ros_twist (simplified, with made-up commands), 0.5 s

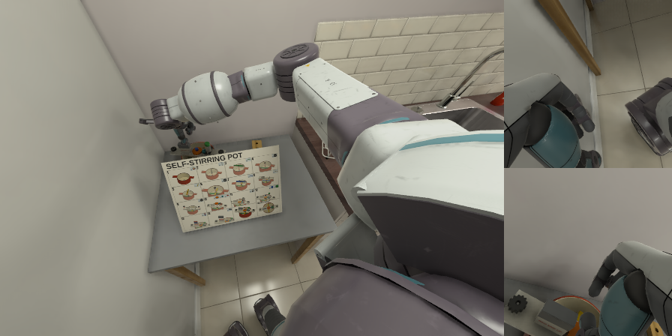R 801 -174 969, 4 -2 -100, 74 -67 5, 15, tips 24 34 133, 26 83 135, 9 55 88. L 76 222 559, -45 -1 -89, -89 0 45, 30, tips 21 -33 153, 30 -83 154, 6 -83 155. Base. Head -36 51. Camera 100 -43 1535, 51 -37 -78, -59 -81 0

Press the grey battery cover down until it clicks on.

right_twist: {linear: {x: -0.061, y: -0.108, z: 0.051}, angular: {x: -0.01, y: 0.01, z: 0.63}}
right_gripper: {position: 0.027}
right_thumb: {thumb_x: 0.000, thumb_y: -0.003, thumb_z: 0.000}
right_index: {index_x: -0.001, index_y: 0.006, index_z: -0.001}
right_middle: {middle_x: 0.000, middle_y: -0.002, middle_z: 0.004}
left_twist: {linear: {x: 0.000, y: 0.000, z: 0.000}, angular: {x: 0.00, y: 0.00, z: 0.00}}
left_gripper: {position: 0.030}
left_thumb: {thumb_x: 0.000, thumb_y: 0.000, thumb_z: 0.000}
left_index: {index_x: 0.000, index_y: 0.000, index_z: 0.000}
left_middle: {middle_x: 0.000, middle_y: 0.000, middle_z: 0.000}
cmd_vel: {linear: {x: 0.000, y: 0.000}, angular: {z: 0.000}}
head: {pan: 0.00, tilt: 0.00}
